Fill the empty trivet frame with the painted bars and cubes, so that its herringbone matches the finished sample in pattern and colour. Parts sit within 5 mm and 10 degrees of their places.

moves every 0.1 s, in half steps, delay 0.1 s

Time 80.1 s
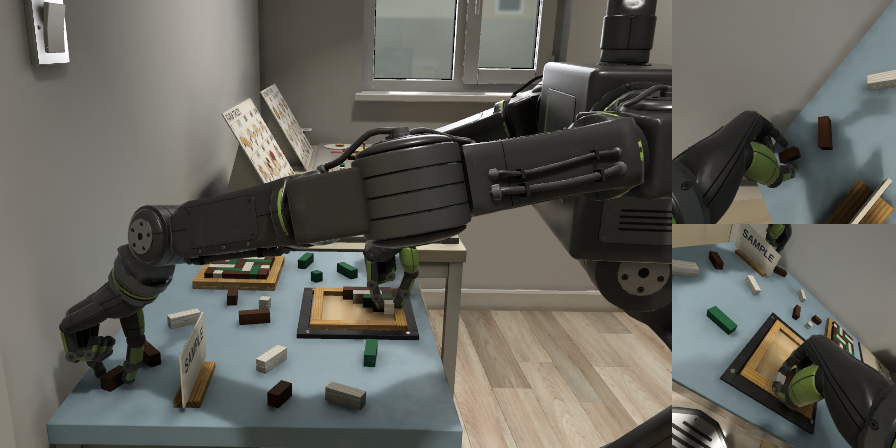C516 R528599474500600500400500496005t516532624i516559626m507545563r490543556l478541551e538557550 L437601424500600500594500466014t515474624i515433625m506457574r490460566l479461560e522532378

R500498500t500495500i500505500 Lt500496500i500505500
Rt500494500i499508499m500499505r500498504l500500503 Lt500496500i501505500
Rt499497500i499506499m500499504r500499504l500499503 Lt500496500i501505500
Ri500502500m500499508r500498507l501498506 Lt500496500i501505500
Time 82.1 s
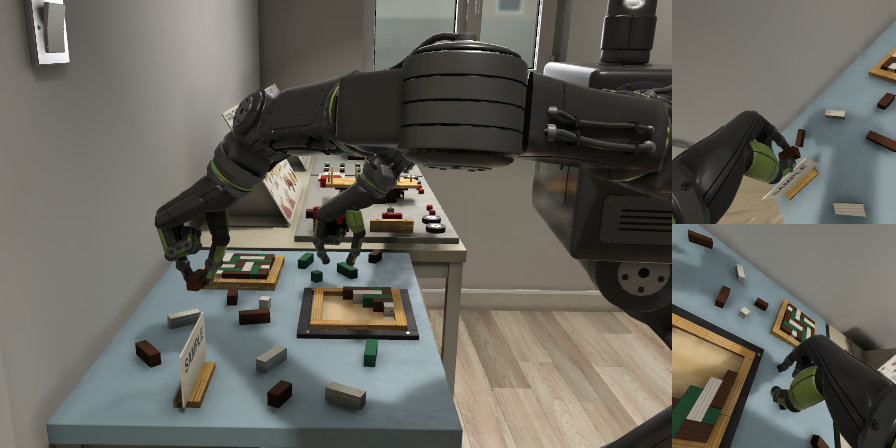C516 R508593507501600500401501515015t515525624i515568625m506543574r490540566l479539560e553547578 L462573436499600501597501477003t515467624i516441625m507456564r490459557l479459552e530513367

R453500586501516502500e533478531 L599498549499488498500
R457502575500514500500e529486526 L599498549499488498500
R464502564500510500500e524494519 L599500549500486500500
R472506551501506502500e517498513 L598500547502486499500
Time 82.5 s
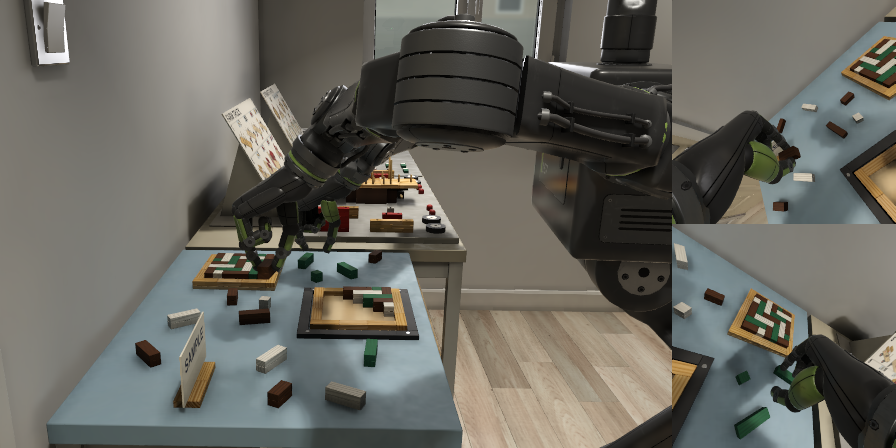C516 R496594527501600500404501527015t515525624i515568625m506543574r490540566l479539560e561543585 L486573448499600500599501488004t515467624i516441625m507455563r490458556l478459551e529510370

R478508540501506502500 L598498547501488497500
R489512521 L598502547499490498500
R498514507 L598508547499490498500
L591526543499488498500
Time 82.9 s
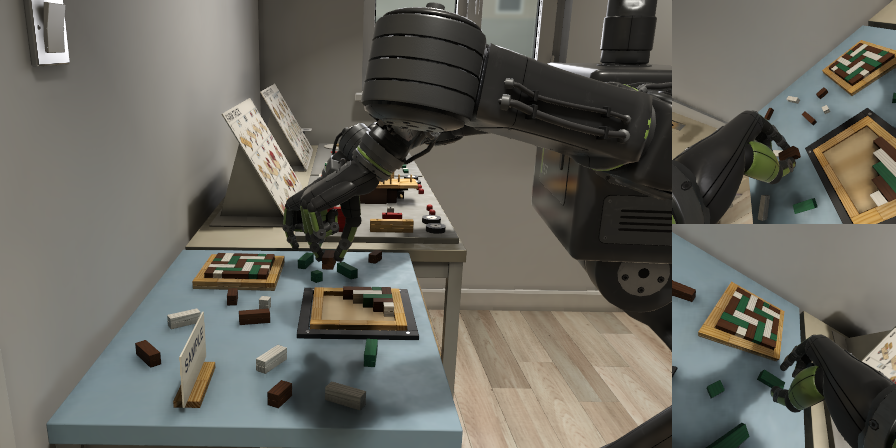C516 R492597534501600500405501531015t515525624i515568625m506543574r490540566l479539560e564543587 L507573458499600500600501497004t515467624i516441625m507455563r490458556l478459551e524507380

R502502499 L582544538499490498500
L564556530500492500500
R501498497 L548558521500494500500
L535554513500494500500
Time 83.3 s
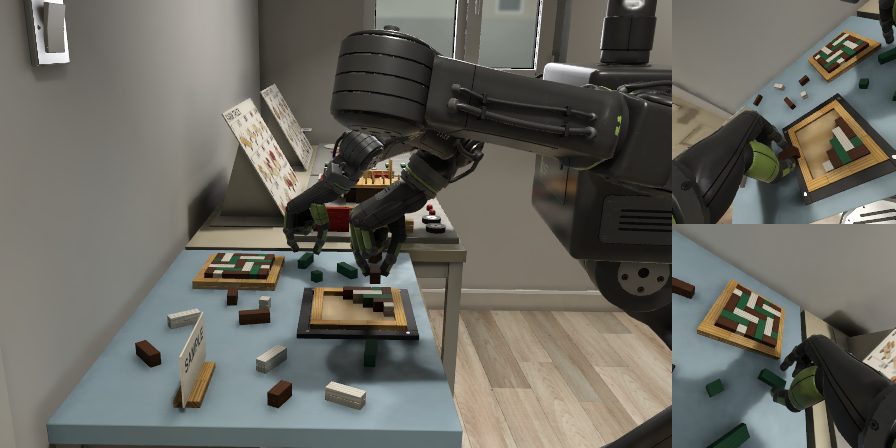C516 R492598534500600500405500531015t515525624i515568625m506543574r490540566l479539560e564544587 L521582465499600500600501503004t515467624i516441625m507455563r490458556l478459551e517511399

L527546509
L515532505
L506522500
hold
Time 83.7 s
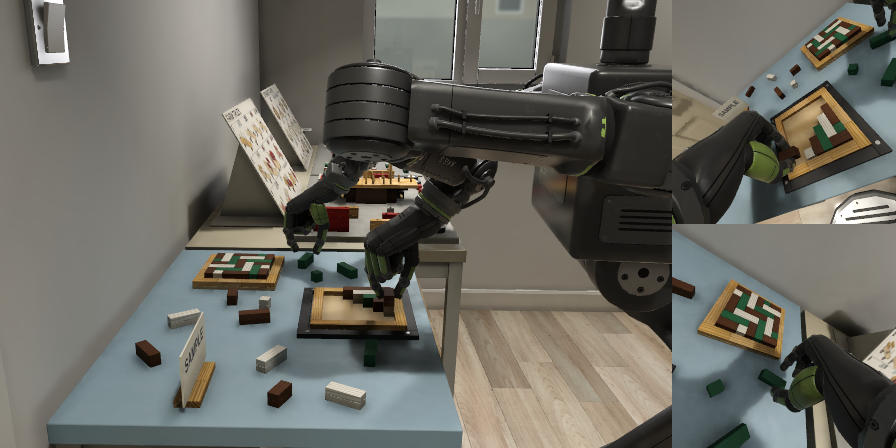C516 R492598534500600500405500531015t515525624i515568625m506543574r490540566l479539560e564544587 L527592468499600500600501506004t515467624i516441625m507455563r490458556l478459551e515519408

L501502497
hold
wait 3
R500498496 L499500496
hold
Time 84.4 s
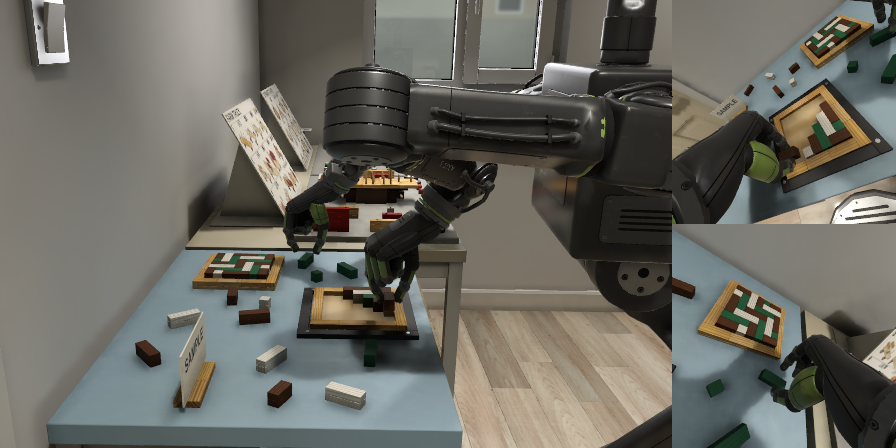C516 R492598534500600500405500531015t515525624i515568625m506543574r490540566l479539560e564544587 L527593467499600500600501506004t515467624i516441625m507455563r490458556l478459551e515520408

hold
hold
R500504496 L501506497
R500512494 L499512498
R500516494 L499512498
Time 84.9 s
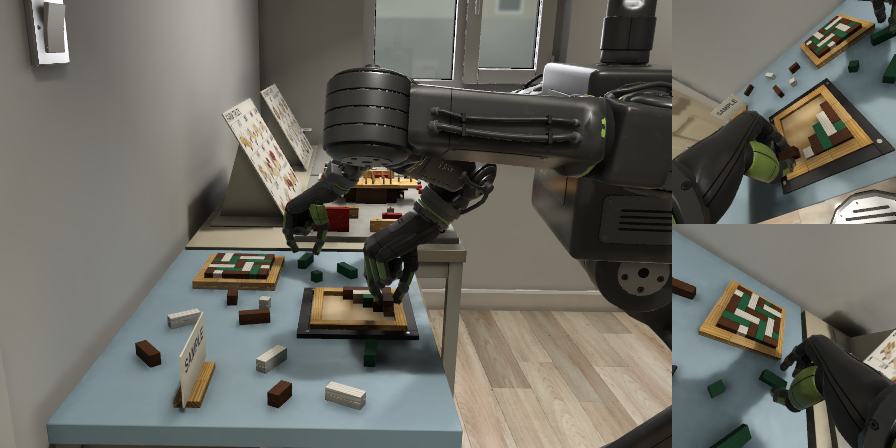C516 R492598534500600500405500531015t515525624i515568625m506543574r490540566l479539560e563544587 L526594467499600500600501506004t515467624i516441625m507455563r490458556l478459551e515520407

R501514497 L500508500
R501508497 L502504506
R502502499 L503502508
R501500497 L501504504
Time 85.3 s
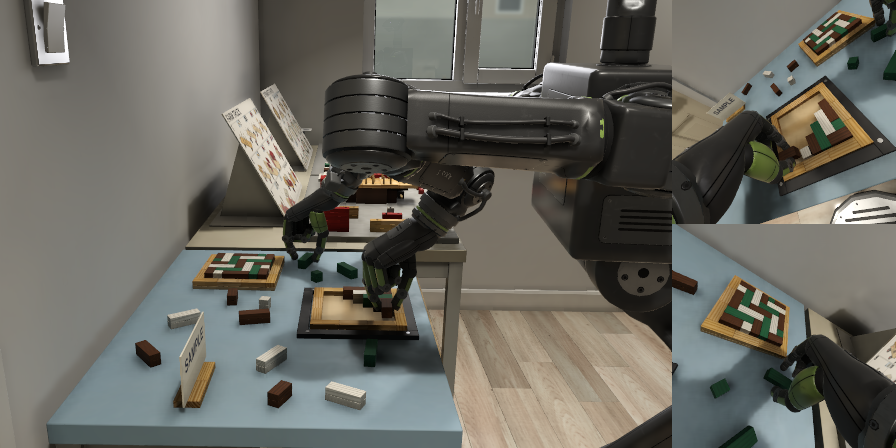C516 R492601533500600500405500531015t515525624i515568625m506543574r490540566l479539560e563545586 L526596468499600500600501506004t515467624i516441625m507455563r490458556l478459551e514522408

L502508499
R501498497 L501510497
L501506497
L506502498
